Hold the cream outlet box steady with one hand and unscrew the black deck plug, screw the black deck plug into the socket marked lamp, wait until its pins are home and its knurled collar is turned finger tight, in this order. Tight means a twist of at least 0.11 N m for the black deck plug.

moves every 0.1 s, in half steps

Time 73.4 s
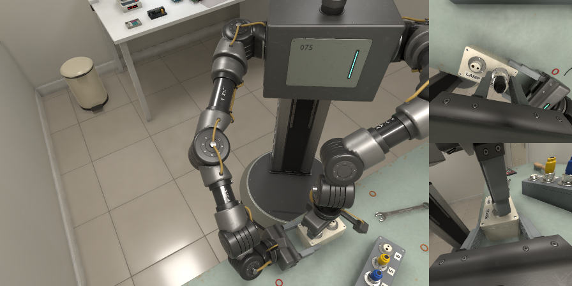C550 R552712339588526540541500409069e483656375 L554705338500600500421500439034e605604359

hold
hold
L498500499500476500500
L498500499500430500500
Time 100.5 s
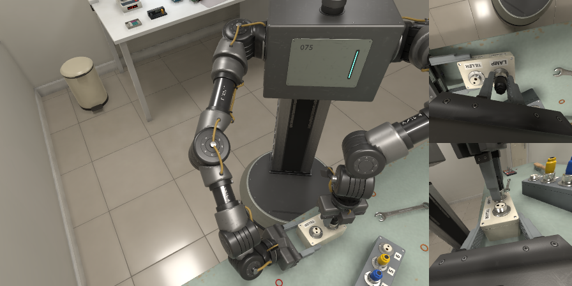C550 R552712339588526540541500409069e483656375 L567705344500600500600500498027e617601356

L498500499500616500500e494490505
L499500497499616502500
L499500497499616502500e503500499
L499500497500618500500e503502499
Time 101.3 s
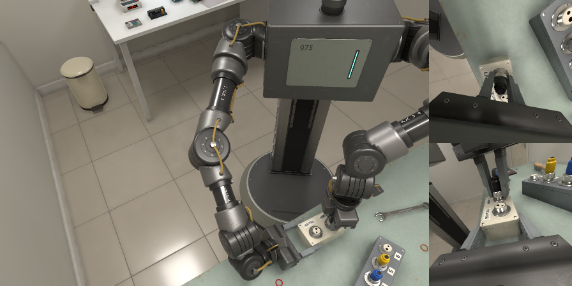C550 R552712339588526540542500409069e483656375 L567705344500600500489500401027e616599357

L498500499500618500500
L498500499502618501500e500500500
L498500499500618500500
L500500500500618500500
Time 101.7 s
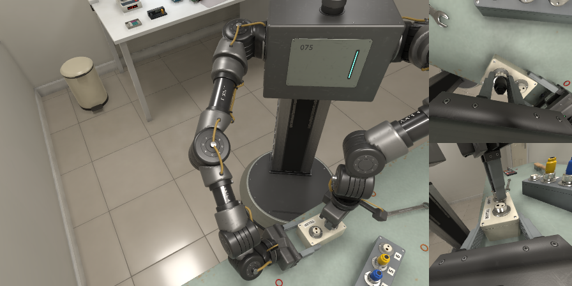C550 R552712339588526540542500409069e483656375 L567705344500600500419500442027e616598357

L501500498500594500500
L501500498500546500500
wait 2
L500500500500500500500
hold
L500500500500500500514
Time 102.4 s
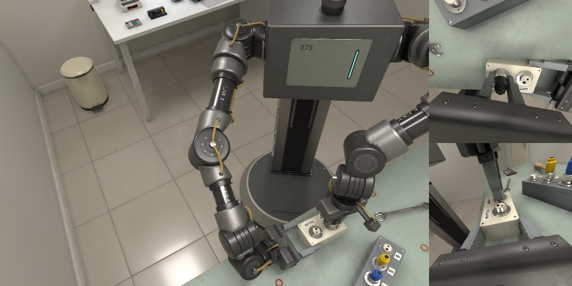C550 R552712339588526540541500409069e483656375 L567705344500600500405500470027e614596359

L500500500500500500510
hold
hold
hold
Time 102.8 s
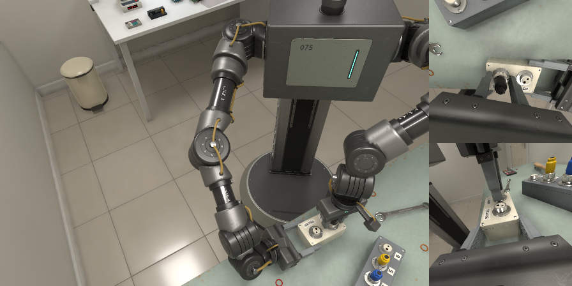C550 R552712339588526540541500409069e483656375 L567705344500600500405500470037e614596359

hold
L501500498500476500500
L501500498500432500500
L501502498500400500500
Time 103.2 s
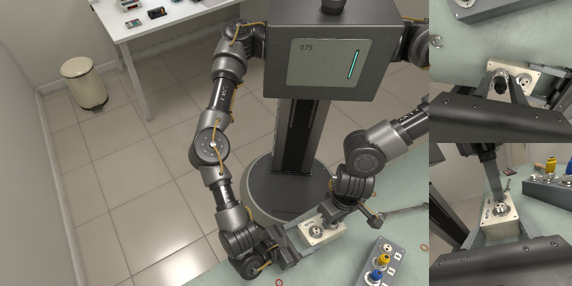C550 R552712339588526540541500409069e483656375 L567705344500600500413500451037e615597358

L499502497500388500500
L498500499500386500500
L500500500500386500500
L501500498500386500500
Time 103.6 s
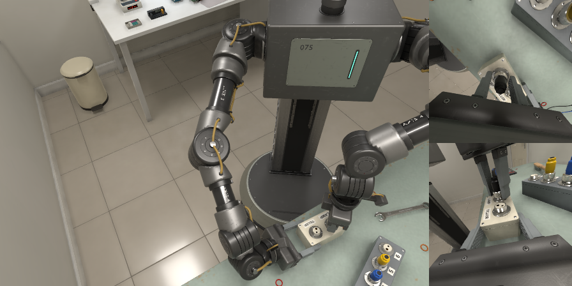C550 R552712339588526540541500409069e483656375 L567705344500600500475500403037e619603355

L501502498500386500500
L500502500500384500500
L500500500500386500500
L500500500500386500500
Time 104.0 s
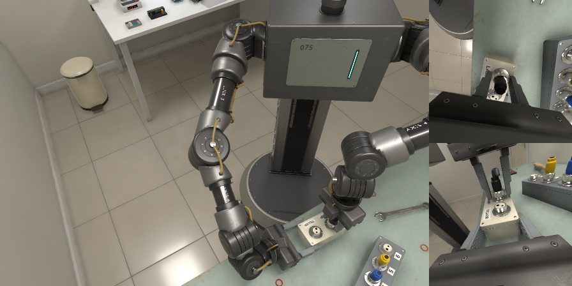C550 R552712339588526540541500409069e483656375 L567705344500600500554500416037e621609353

L501502498500386500500
L501502498500384500500e506520495
L498500499500386500500e500500500
L498500499500388500500
